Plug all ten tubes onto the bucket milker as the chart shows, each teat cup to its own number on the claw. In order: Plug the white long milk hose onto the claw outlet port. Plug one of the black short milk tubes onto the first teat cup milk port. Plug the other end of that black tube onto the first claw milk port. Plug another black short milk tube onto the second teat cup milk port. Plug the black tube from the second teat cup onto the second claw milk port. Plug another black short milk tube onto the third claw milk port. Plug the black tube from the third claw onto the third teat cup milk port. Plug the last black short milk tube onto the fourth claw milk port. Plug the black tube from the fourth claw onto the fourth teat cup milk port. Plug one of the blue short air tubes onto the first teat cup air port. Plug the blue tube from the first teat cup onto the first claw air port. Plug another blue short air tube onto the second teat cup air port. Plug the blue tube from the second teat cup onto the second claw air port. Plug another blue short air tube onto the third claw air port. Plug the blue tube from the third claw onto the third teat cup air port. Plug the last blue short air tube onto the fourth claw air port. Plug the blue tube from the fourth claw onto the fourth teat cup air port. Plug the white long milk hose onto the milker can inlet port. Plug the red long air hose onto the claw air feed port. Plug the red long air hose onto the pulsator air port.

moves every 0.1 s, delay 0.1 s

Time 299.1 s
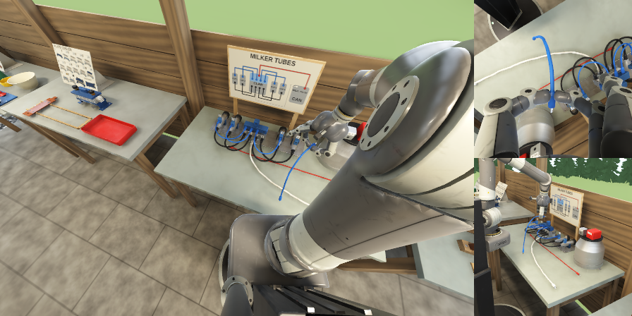C556 R569630349483598507440484578005t500484656i530594677m500512659r470594677e537522266 E502556

R437502517505483503500e486501498
R436502518505482503500e492500498
R438503521506482504500
R441507525507483505500
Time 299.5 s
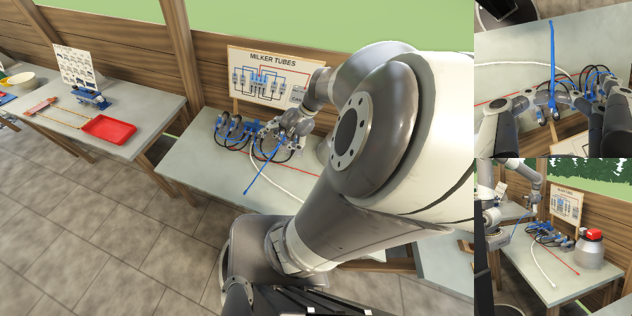C556 R545631356479597508424478561005t500484656i530594677m500512659r470594677e530522265 E502556

R453512529508486507500
R470518532508490509500e549505527
R482521532507492510500e547509534
R492526535507495511500e542514540
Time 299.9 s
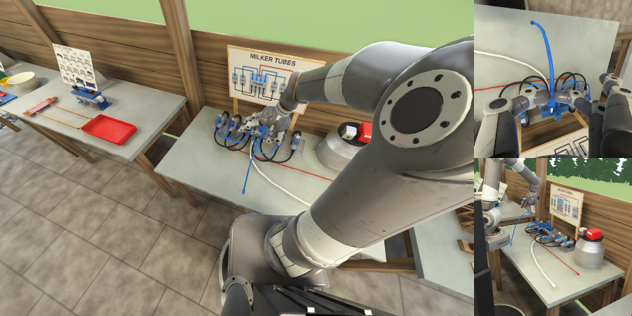C556 R523637369467593513415464539005t500484656i530594677m500512659r470594677e545523273 E502556

R503532541507498512500e541520546
R513538544507499514500e541527551
R519543547508500516500e541534553
R520546546508501516500e539540553
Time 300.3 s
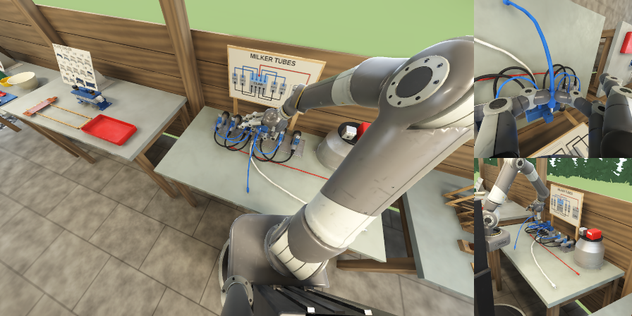C556 R525652387449584519422445531005t500484656i530594677m500512659r470594677e563532292 E502556

R518547542507501515500e535546550
R517549537507501514500e534550545
R515550529505501510500e535552535
R512547520503501506500e531547525
